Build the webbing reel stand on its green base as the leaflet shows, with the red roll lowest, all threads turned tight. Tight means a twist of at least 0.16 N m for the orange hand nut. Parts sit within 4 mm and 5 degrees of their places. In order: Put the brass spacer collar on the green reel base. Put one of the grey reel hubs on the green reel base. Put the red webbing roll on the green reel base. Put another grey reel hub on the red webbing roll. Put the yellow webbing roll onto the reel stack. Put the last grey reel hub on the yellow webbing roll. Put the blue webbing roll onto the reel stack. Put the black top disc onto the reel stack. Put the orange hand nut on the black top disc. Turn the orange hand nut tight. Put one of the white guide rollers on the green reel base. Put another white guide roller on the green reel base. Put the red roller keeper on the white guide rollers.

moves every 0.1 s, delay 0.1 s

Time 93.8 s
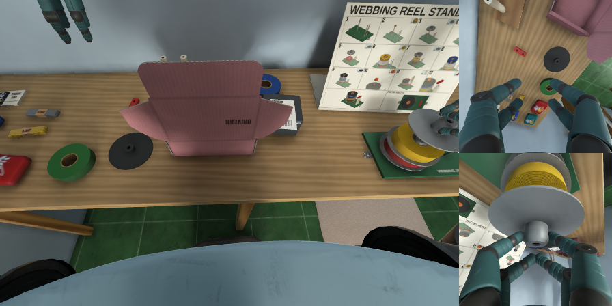C560 R630586322447575539440499420031t519477631i519524631m481506626r481495626e625539232 L421552354484599493541500409042t519529631i519471631m481471631r481529631e411518287

R499523498
R500524499
R499521499
R499516499t500515495i499475490m500491496r500509496
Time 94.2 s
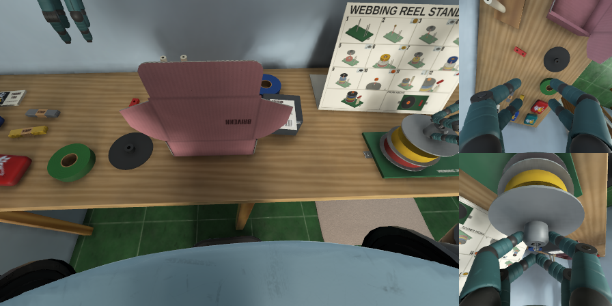C560 R630593322447575539440499420031t519477631i519524631m481506626r481495626e625539233 L421552354484599493541500409042t519529631i519471631m481471631r481529631e411518287

R499510499t500505499i500491498m500497499r500503499
R500504499t500499500i500501500m500501500r500499500
Rt500497500i500503500m500503500r500497500
Rt500495500i500504500m500505500r500495500
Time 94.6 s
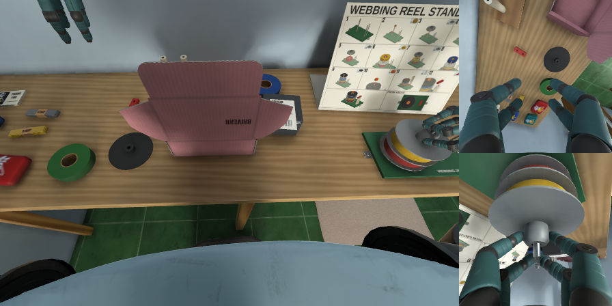C560 R630597322447575539440499420034t519477631i519526631m481507626r481494626e626540233 L421552354484599493541500409042t518529631i519471631m481471631r481529631e411518287

Rt500490500i500509500m500518503r500482503
Rt500492500i500507500m500519504r500480504
Rt500497500i500502500m500518504r500482504
Rr500489502
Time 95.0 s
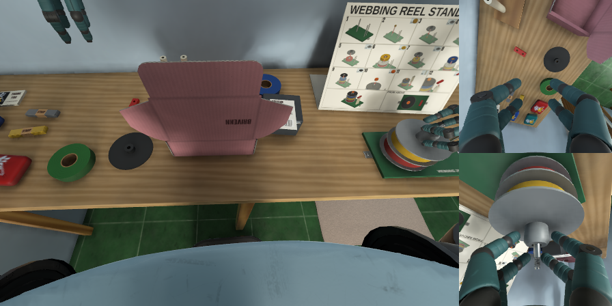C560 R630597322447575539440499420049t519468631i519533631m481519628r481481628e626540233 L421552354484599493541500409042t518529631i519471631m481471631r481529631e411518287

Rm500506501r500494501
Rm500504501
Rr500498501
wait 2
R504487494499500499500
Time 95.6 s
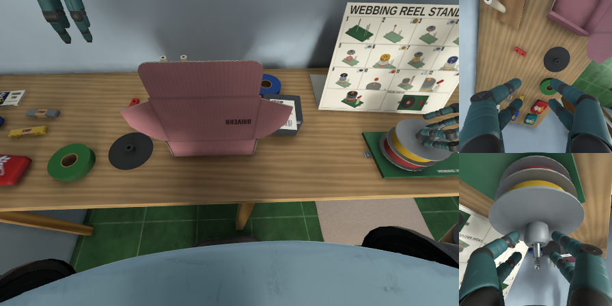C560 R630597322447575539440499420048t519468631i519532631m481531631r481469631e626540233 L421552354484599493541500409042t518529631i519471631m481471631r481529631e411518287

R505476492t499494500i500505500m500506500r500494500
R489471499498501497500t499482500i500517500m500518500r500482500
R466473510497502496500t500471500i500529500m500529500r500471500e499495497
R447479520497502495500t500465496i500537496m500537496r500463496e500497502
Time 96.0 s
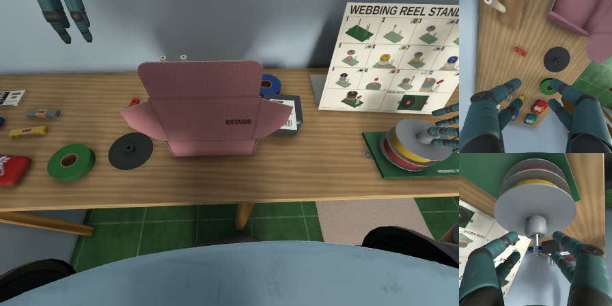C560 R631592321448576538440499420059t519462631i519537631m481536632r481464632e625538232 L421552354484599493541500409042t518529631i519471631m481471631r481529631e410518287

R439483526496503495500t500473494i500529494m500529494r500471494
R436485527497503495500t500485495
R435487528497503495500
R435488528497502496500
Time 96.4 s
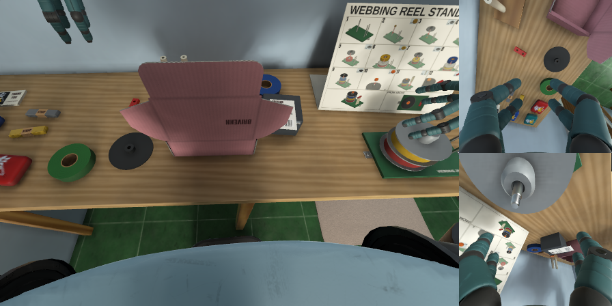C560 R613586329454581536437499422112t519427627i519571628m481571628r481429628e625537233 L421552354484599493541500409042t518529631i519471631m481471631r481529631e411518287

R435490528497502496500
R436491529496502496500
R436492530496503496500
R436493531497503496500
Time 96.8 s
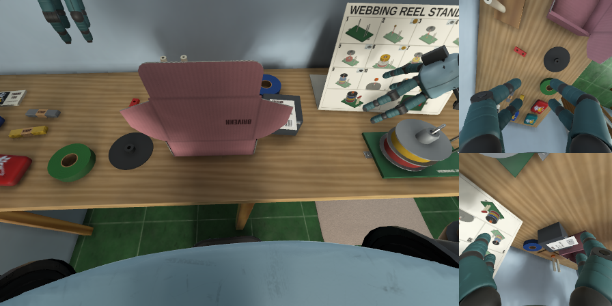C560 R593583338460585533435499424112t519426626i519574626m481574626r481426626e626541244 L421552354484599493541500409042t518529631i519471631m481471631r481529631e411518287

R436494532497503495500
R438497534497503495500e475536572
R440500538497503495500
R444504542496503495500
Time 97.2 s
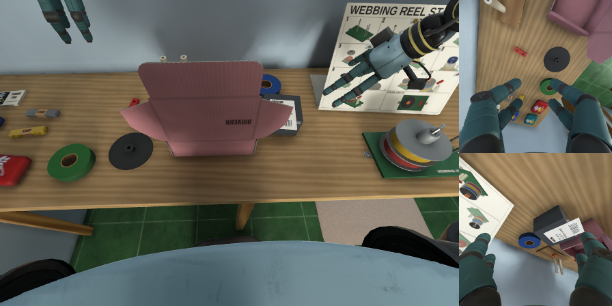C560 R572582349466589530433499426112t519426626i519574626m481574626r481426626e623554266 L421552354484599493541500409042t519529631i519471631m481471631r481529631e411518286

R448508546496503495500
R453513550496503495500
R458517553497503495500
R462523553497503495500
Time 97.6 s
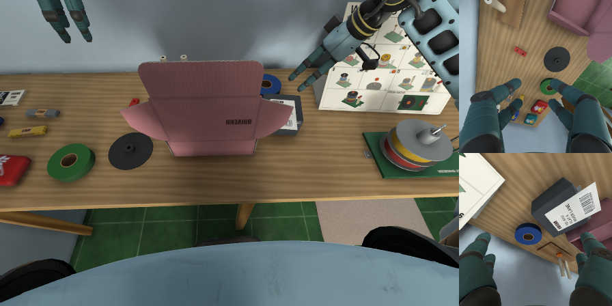C560 R555584364471592526430499428112t519426626i519574626m481574626r481426626e608560288 L421551354484599493541500409042t518529631i519471631m481471631r481529631e411518286

R465530551497503495500
R470540544498502496500
R475548536499502497500
R482550526500502498500
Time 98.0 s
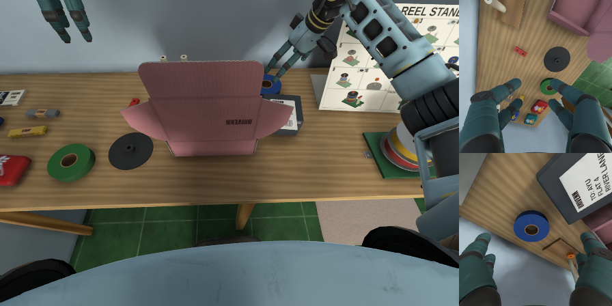C560 R544593381477595522428499430112t519426626i519574626m481574626r481426626e589560303 L421551354484599493541500409042t519529631i519471631m481471631r481529631e411518286

R489545516
R495531508
hold
hold
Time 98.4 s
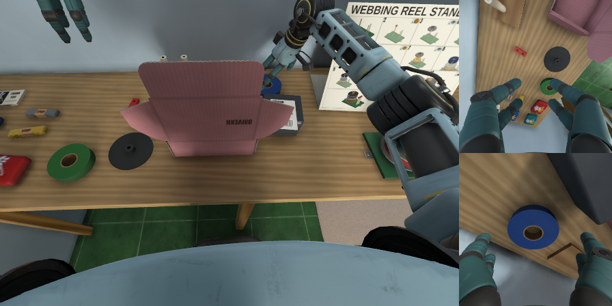C560 R538607389479595522427499431112t519426626i519574626m481574626r481426626e580563306 L421551354485599493541500409042t518529631i519471631m481471631r481529631e411518286

hold
R501500499500500499500
hold
hold
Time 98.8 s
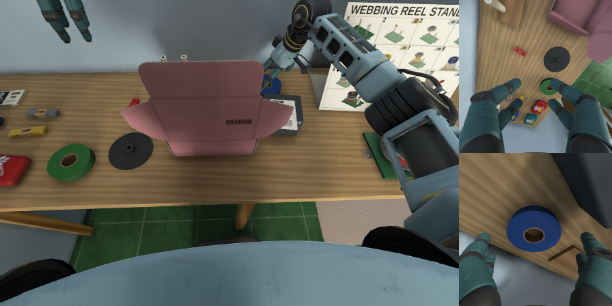C560 R539609389479595522427500432112t519426626i519574626m481574626r481426626e579564306 L421551354485599493541500409042t519529631i519471631m481471631r481529631e411518286

hold
R499509501
R498519504500500501500
R496527505
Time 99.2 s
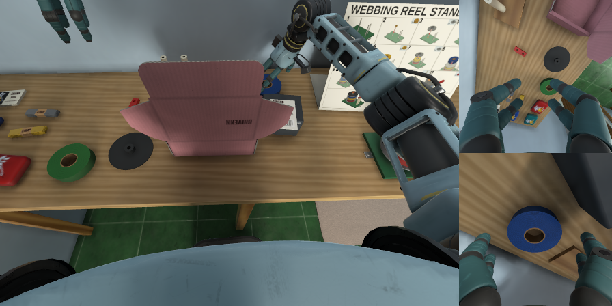C560 R539609389480595522427500432112t519426626i519574626m481574626r481426626e579564306 L421551354485599493541500409042t518529631i519471631m481471631r481529631e411518286

R495528506
R495525504
R496520503
R498512501
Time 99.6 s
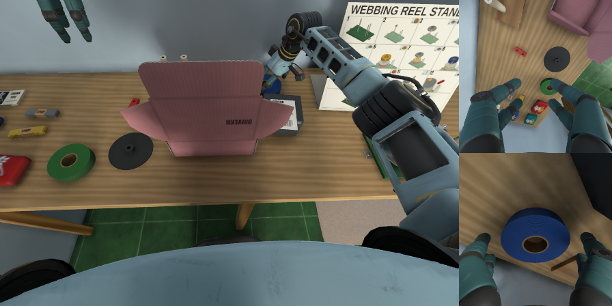C560 R537618392479595522427499431112t519426626i519574626m481574626r481426626e574566307 L421551354485599493541500409042t519529631i519471631m481471631r481529631e411518286

hold
hold
Rt500506503i500495503m500496503r500505503
Rt500512505i500489505m500490505r500511505
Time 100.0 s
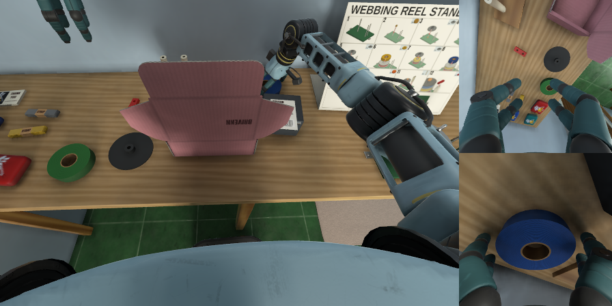C560 R537622392479595522427500432112t519426626i519574626m481574626r481426626e573567307 L421551354485599493541500409042t518529631i519471631m481471631r481529631e411518286

Rt500512504m500489504
Rt500509502i500490503m500489503r500510503
Rt500507500i500492501m500492501r500508501
Rt500501500i500496500m500498500
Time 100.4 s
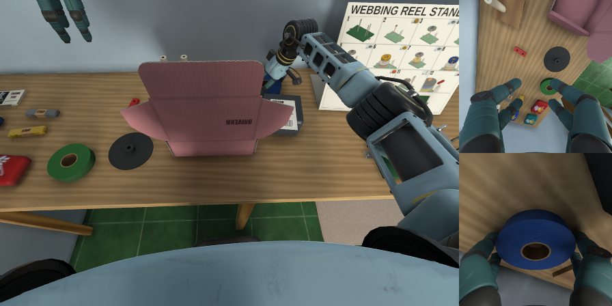C560 R537622392479595522427500432111t519438631i519564631m481564630r481436631e573567307 L421551354485599493541500409042t518529631i519471631m481471631r481529631e411518286

Rt500506502i500493502m500491503r500507502
Rt500515504i500479505m500476505r500521505
Rt500525503i500465504m500462504r500535504
Rt500527503i500461503m500459503r500539503
Rm500459502
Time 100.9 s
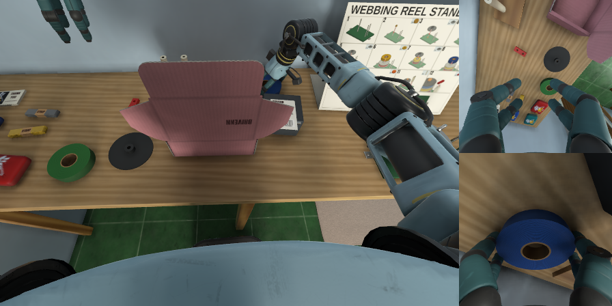C560 R537621392479595522427500432104t519441631i519560631m481562631r481440632e573567307 L421551354485599493541500409042t519529631i519471631m481471631r481529631e411518286

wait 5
R500501499
hold
hold
hold
R502485497500501500500 L501513491500495501500
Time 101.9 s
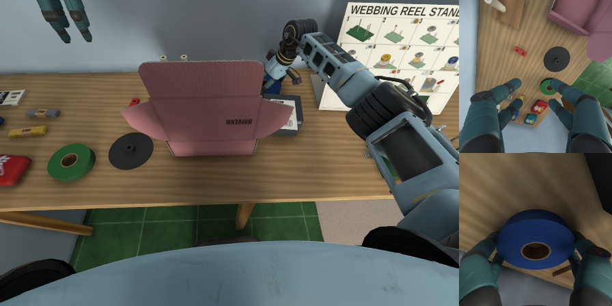C560 R537621393479595522427500432104t519441631i519560631m481562631r481440632e572567307 L421551354485599493541500409042t518529631i519471631m481471631r481529631e411518286

R503469495500503500500 L502527483499490501500
R505448493500504500500 L502544473499484502500
R508437487500505500500 L502553467498480502500
R513434478500506500500 L503560463498478502500
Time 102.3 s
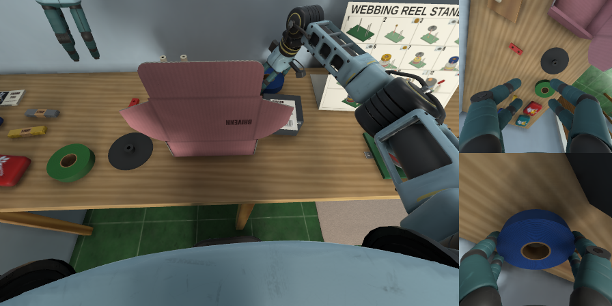C560 R537611391480595523425500434103t519441631i519560631m481562631r481440632e575565307 L422561348484598491552501415042t519529631i519471631m481471631r481529631e405520283

R520440467500507500500 L503562463498477502500
R528453455500508500500 L504563462498476502500e476519487
R534466446500508500500 L504563462497476501500e480518488
R540477441499508500500 L504563462497476501500
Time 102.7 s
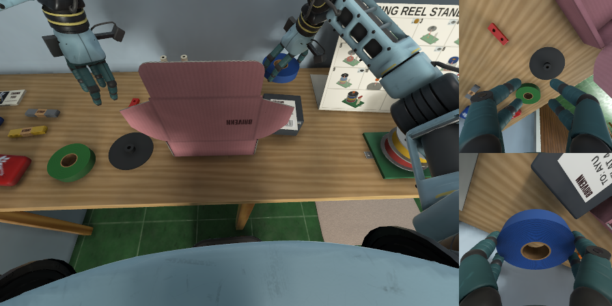C560 R544593381482595525420501440103t519441631i519560631m481562631r481440632e588560303 L423582337484597484572501431042t518529631i519471631m481471631r481529631e395527278

R544484441499508500500 L503562464497477501500
R548488443499508500500 L501556471498481501500
R552490447499507500500 L499547479498486500500
R556490451499507500500 L498531487499492500500
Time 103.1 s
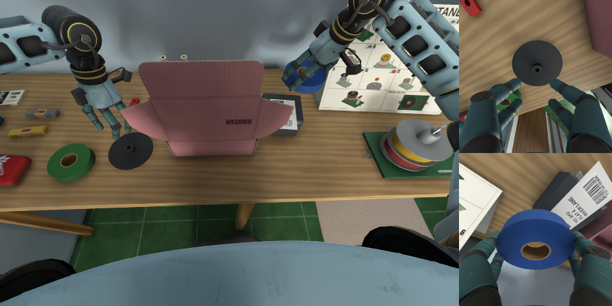C560 R558588363484595528415501448103t519441631i519560631m481562631r481440632e607560290 L423602326487597478587500451042t518529631i519471631m481471631r481529631e389533275

R559491454498507500500
R561491456498508500500
R561492457499508500500t498525502i501462502m501459502r501538502
R562491458499508500500i501462502m501459502r501538502
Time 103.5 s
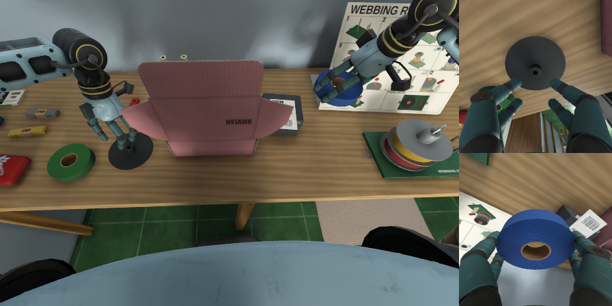C560 R577585348486595528410500455103t519441631i519560631m481562631r481440632e620555271 L423607324488596476589500455042t518529631i519471631m481471631r481529631e388536275

R563491459499508499500i501462502m501459502r501537502
R564490462499508499500i501462502m501459502r501537502
R565490463500508499500i501462502m501459502r501537502
R566489466500508500500i501462502m501459502r501537502
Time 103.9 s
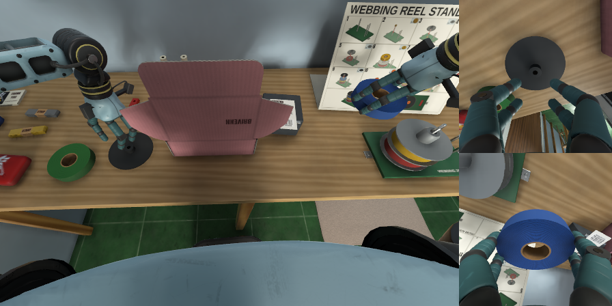C560 R597583335489595529407500464103t519441631i519560631m481562631r481440632e626545250 L423607324488597477589500455042t518529631i519471631m481471631r481529631e388536275

R566489467500508500500i501462502m501459502r501537502
R566489469500508500500i501462502m501459502r501537502e494486464
R564491471500508499500i501462502m501459502r501537502e494491470
R553500475499507499500i502462502m501459502r502537502e496496479
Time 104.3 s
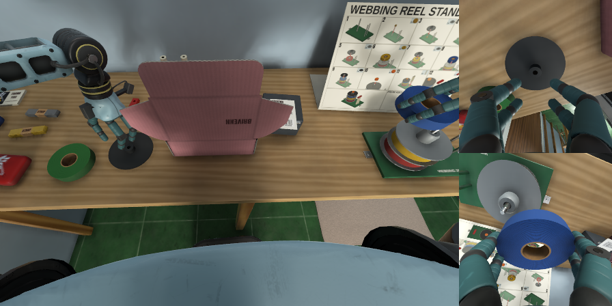C560 R619579325491595530404500472103t519441631i519560631m481562631r481440632e625536233 L423607324488597477589500455042t518529631i519471631m481471631r481529631e388536275

R539509481499505499500i502462502m502459502r502537502
R522511489i502462502m502459502r502537502
R510507494500502499500i502462502m502459502r502537502
Ri502462502m502459502r502537502
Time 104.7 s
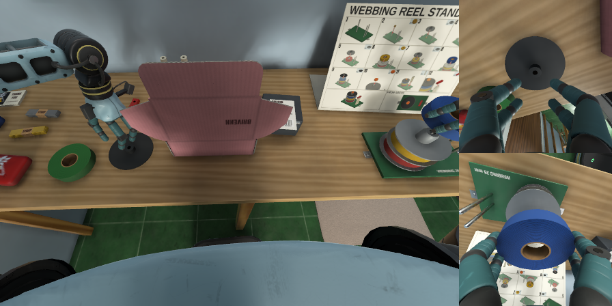C560 R632582319493595530403500477103t519441631i519560631m481562631r481440632e624536227 L423608324488597477589500455042t518529631i519471631m481471631r481529631e388536275

Ri502462502m502459502r502537502
Ri502462502m502459502r502537502
Ri502462502m502459502r502537502
Ri502462502m502459502r502537502
Ri502462502m502459502r502537502
R498498500i502462502m502459502r502537502
Ri502462502m502459502r502537502
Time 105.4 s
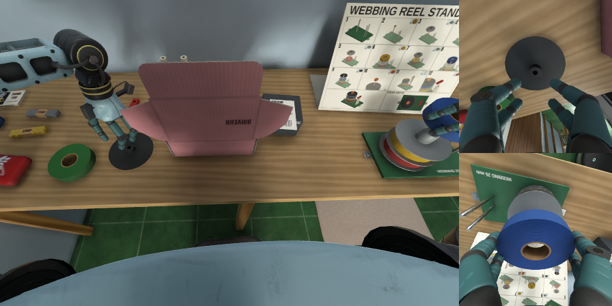C560 R632583319494595530402500478103t519441631i519560631m481562631r481440632e624535227 L423608324488597477589500455042t519529631i519471631m481471631r481529631e388536275

Ri502462502m502459502r502537502
Ri502462502m502459502r502537502
Ri502462502m502459502r502537502
Ri502462502m502459502r502537502
Ri502462502m502459502r502537502
R499505499i502462502m502459502r502537502
R500516500500499500500i502462502m502459502r502537502
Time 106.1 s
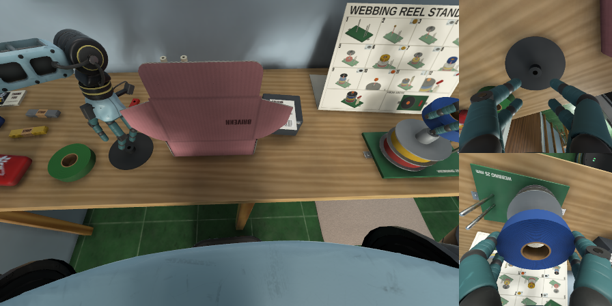C560 R632582319494595530402500478103t519441631i519560631m481562631r481440632e624536227 L423608324488597477589500455042t519529631i519471631m481471631r481529631e388536275

R501526500i502462502m502459502r502537502
R501531500i502462502m502459502r502537502
R500529499i502462502m502459502r502537502
R499524499i502462502m502459502r502537502
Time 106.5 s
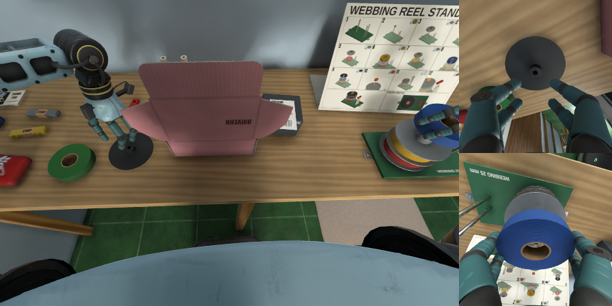C560 R632590319493595530403500477103t519441631i519560631m481562631r481440632e624536227 L423608324488597477589500455042t518529631i519471631m481471631r481529631e388536275

R499520498i502462502m502459502r502537502
R499518498i502462502m502459502r502537502
R499514498t499513502i501481503m501480503r501519503
R499508499t500499500i500501500m500499500r500499500
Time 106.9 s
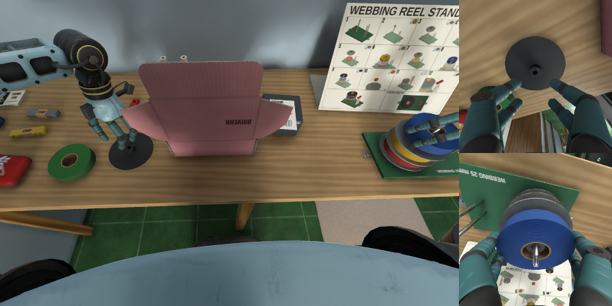C560 R632598319493595530403500477103t519441631i519560631m481562631r481440632e624536228 L423608324488597477589500455042t518529631i519471631m481471631r481529631e388536275

Rt500498500i500502500m500502500r500498500
Rt500496500i500504500m500504500r500496500
Rt500489498i500510497m500510497r500490497
Rt499487496i500512495m500511496r500487495
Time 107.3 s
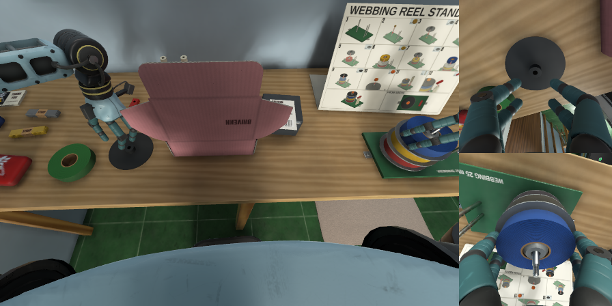C560 R632600319493595530403500477110t519438631i519564631m481565630r481437631e624536228 L423608324488597477589500455042t518529631i519471631m481471631r481529631e388536275

Rt499492496i500508496m500506497r500492496
Rt500498498i500503498r500497498
hold
hold
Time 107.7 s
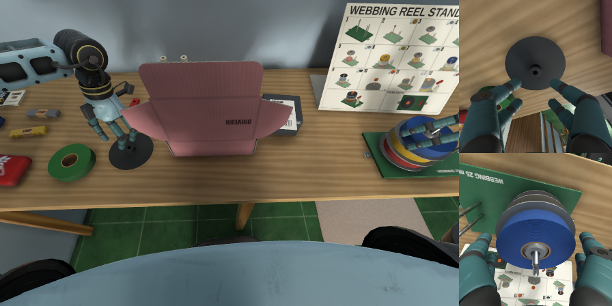C560 R632600319493595530403500477112t519428627i519573627m481573627r481428627e624536228 L423608324488597477589500455042t518529631i519471631m481471631r481529631e388536275

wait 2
R500485495 L498511497
R500470491500499500500t500504502i500495503m500494503r500506503 L496521495
R495454489499496500500t500510504i500489504m500488504r500512504e497498491 L495529492500499500500
R486447492498493500500i500489504e499500496 L495530492
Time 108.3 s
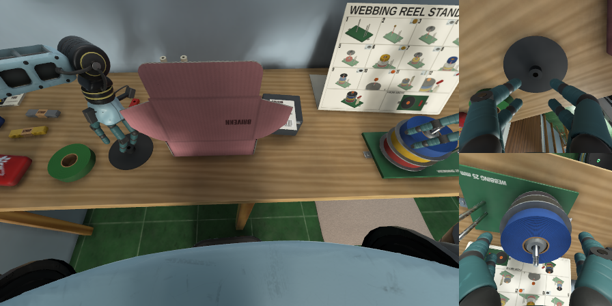C560 R632595318493595530403500477112t519429628i519571628m481571628r481430629e623535227 L422612324488596476589500455042t518529631i519471631m481471631r481529631e387537275

R470455502497488499500t500509502i500490502m500491502r500510502 L496527493
R453468513497483499500t500514501i500486501m500486501r500513501 L497521495501500500500t500494500i500506500m500506500r500494500
R441482522496480499500t500513500i500488500m500488500r500512500 L498514496t500488500i500512500m500512500r500488500
R435489525496478499500t500512500i500489500m500488500r500511500 Lt500488500i500512500m500512500r500488500
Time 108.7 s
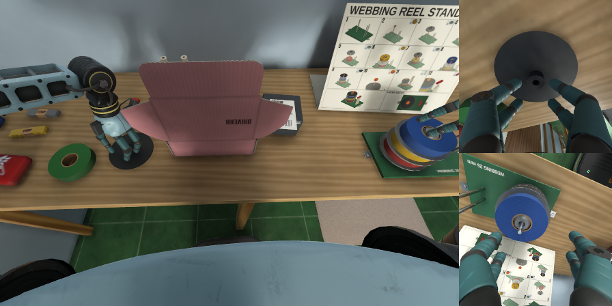C560 R622581319490596526407501463096t519444631i519556631m481556631r481444632e624535228 L421620322488596477590500456037t518527631i519473631m481473631r481527631e387541276

R434493525496478498500t500512500i500489500m500489500r500510500 Lt500488500i500513500m500512500r500488500
R433494524497478498500t500512500i500489500m500489500r500511500 Lt500499500i500504500m500504500r500496500
R433495524497479498500t500512500i500489500m500489500r500511500 Lt500494497i500510496m500507497r500493497
R433496523497479498500t500512500i500489500m500489500r500511500 Lt500489494i500519491m500514493r500486493
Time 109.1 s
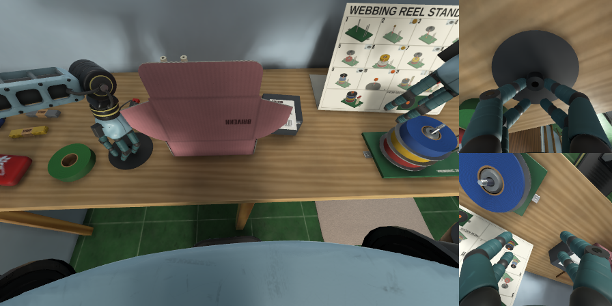C560 R601579328487598518419500441069t519459631i519544631m481543631r481456632e626541244 L421621322488597477590501456023t518519632i519480632m481484631r481516631e386541275

R441498520497481498500t500512500i500489500m500489500r500511500 Lt500484493i500524488m500519490r500481490
R451498516498484498500t500512500i500488500m500488500r500511500 Lm500515492r500485492
R469499510499490499500t500505500i500488500m500488500r500512500 Li500522491m500508496r500491496
R484499504t500505500i500495500m500495500r500505500 Lt500489497i500515495m500501500r500499500
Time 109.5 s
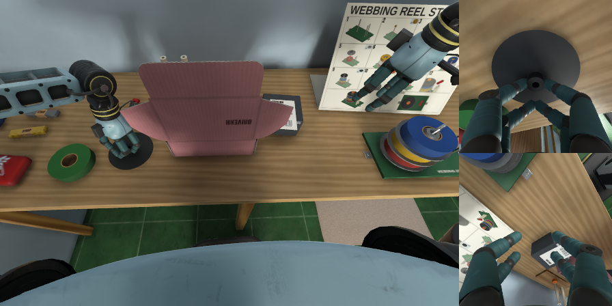C560 R583578334487598512433500426042t519473631i519531632m481531631r481468632e624552263 L421621321488597477590500456020t518518630i519482631m481494626r481506626e387541275

Ri500494500m500494500r500506500 Lt500492498i500511497m500498502r500502502
Rt500504499i500495499m500495499r500505499
Rt500509497i500487496m500487496r500514496
Rt499500500i500498500m500499500r500502500 Li500512496
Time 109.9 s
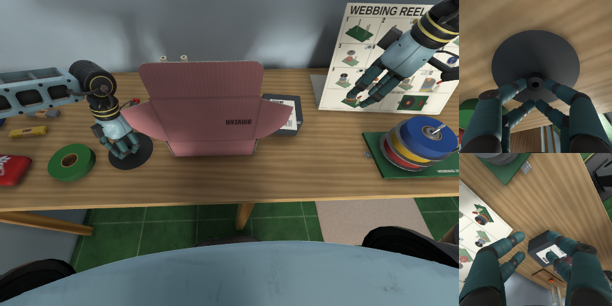C560 R580578335487598511435500424031t519477631i519524631m481524631r481476631e622553268 L421621321488597477590500456021t518518631i519481631m481492628r481508628e387541275

Rt500498501
Rr500495501
hold
hold
Ri500501500
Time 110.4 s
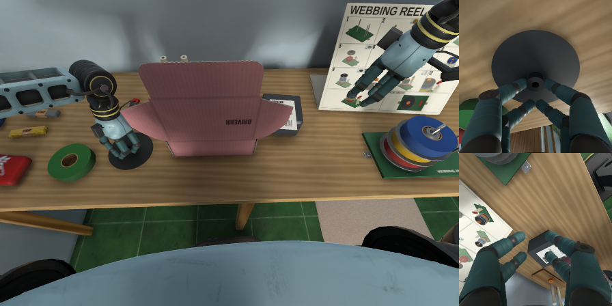C560 R580578335486598511435500424030t519477631i519523631m481523631r481476631e622553268 L421621321488597477590500456021t518518631i519481631m481492628r481508628e387541275

hold
L500500500
R500500499
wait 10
L501487501500499500500
L501472505500497500500
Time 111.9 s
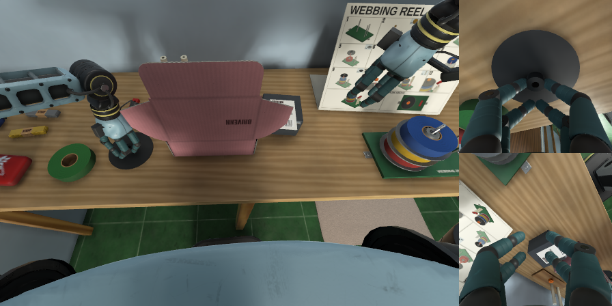C560 R580578335486598511435500424031t519477631i519523631m481523631r481476631e622553268 L421621321488597477590500456021t518518631i519481631m481492628r481508628e387541275

L501455513500496500500
L500444521500494500500e510480507
L499439528500494500500t500490497i500515494m500503498r500497498e515477511
L498439532500493500500t500489496i500517493m500505497r500495497
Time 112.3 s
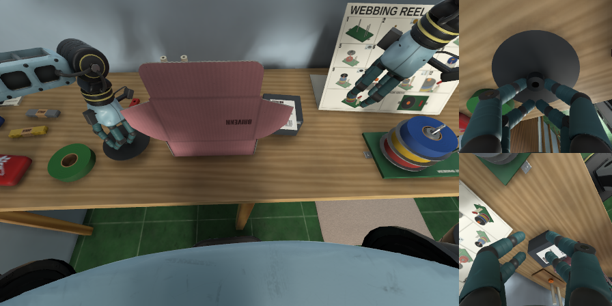C560 R580578335487598511435500424031t519477631i519523631m481523631r481476631e622553268 L422610325489597477591500459021t518518631i519481631m481492628r481508628e388537275

L497439534500493500500t500487495i500520492m500507496r500493496
L497439534500493500500t500486495i500522491m500508496r500491496
L498439533500493500500t500484494i500524489m500510495r500490495
L501439530500493500500i500525489m500511495r500489495
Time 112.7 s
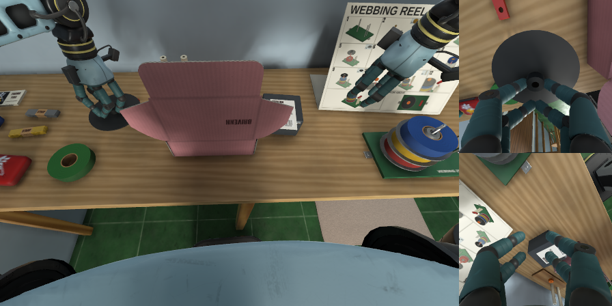C560 R580578335487598511435500424031t519477631i519523631m481523631r481476631e622553267 L421589336491597476594500467020t518518631i519481631m481494627r481506627e394530280

L507437526500492500500
L514436521500492501500m500510495
L522437513500491501500e544477516
L530440505500491501500e545471510
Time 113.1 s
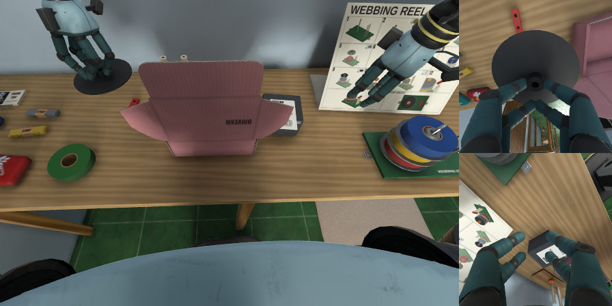C560 R580578335487598511435500424031t519477631i519523631m481523631r481476631e622553267 L422571345494597475597499474020t518518630i519482631m481494627r481506627e405525286

L538444495500491500500e542465501
L543449487501492500500e538462494
L547455479501492500500e531464488
L550460474500492500500e526469486
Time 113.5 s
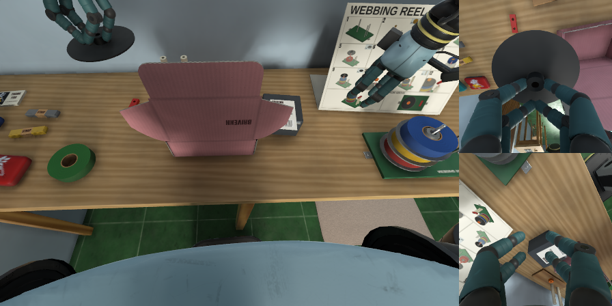C560 R580578335487598511435500424031t519477631i519523631m481523631r481476631e622553267 L434550346496596474599500485020t518518630i519482631m481494627r481506627e418514287

L552464470500492500500e523473485
Re500498501 L552467469499492500500e521477484
L553470467499493500500e520479486
L554473467499493500500e521482487
